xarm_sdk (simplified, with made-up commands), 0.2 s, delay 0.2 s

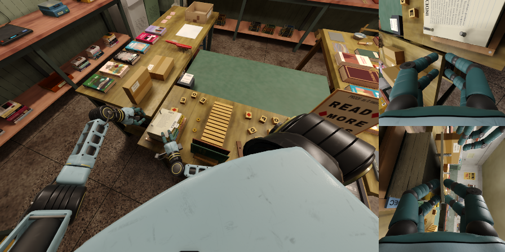R 444 -79 107, 98 -13 -17, 17 -2 98, 5, tips 18 -11 130, 19 11 131, -19 11 131, -19 -10 131. L 596 3 149, 27 -54 -80, -63 52 -57, 11, tips 19 13 131, 19 -14 131, -19 -14 131, -19 14 131. Base. Head -30 60. Camera 111 -33 739, 43 -25 -87, -50 -87 0
right.set_servo_cartesian([444.0, -78.8, 107.1, 99.9, 0.3, 82.6])
right.set_gripper_position(41)
right.move_thumb(18.5, -10.9, 130.1)
right.move_index(18.6, 10.7, 130.7)
right.move_middle(-18.6, 11.2, 130.8)
right.move_ring(-18.6, -10.3, 131.0)
left.set_servo_cartesian([595.8, 2.8, 148.5, -144.2, -11.4, -137.9])
left.set_gripper_position(83)
left.move_thumb(18.6, 13.4, 131.1)
left.move_index(18.6, -13.7, 130.8)
left.move_middle(-18.6, -13.7, 130.8)
left.move_ring(-18.6, 13.6, 130.9)
base.move(0.0, 0.0, 0.0)
head.move(-30.0, 60.0)

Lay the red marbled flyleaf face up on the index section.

right.set_servo_cartesian([440.7, -78.3, 106.1, 116.0, 0.3, 82.6])
right.set_gripper_position(58)
right.move_thumb(18.5, -11.2, 130.0)
right.move_index(18.6, 12.1, 130.7)
right.move_middle(-18.6, 11.6, 130.7)
right.move_ring(-18.6, -11.7, 131.0)
left.set_servo_cartesian([596.0, 2.8, 148.4, -144.3, -11.3, -137.9])
left.set_gripper_position(86)
left.move_thumb(18.6, 13.6, 131.2)
left.move_index(18.6, -13.8, 131.3)
left.move_middle(-18.6, -13.9, 131.3)
left.move_ring(-18.6, 13.7, 131.3)
base.move(-0.1, 0.1, 0.0)
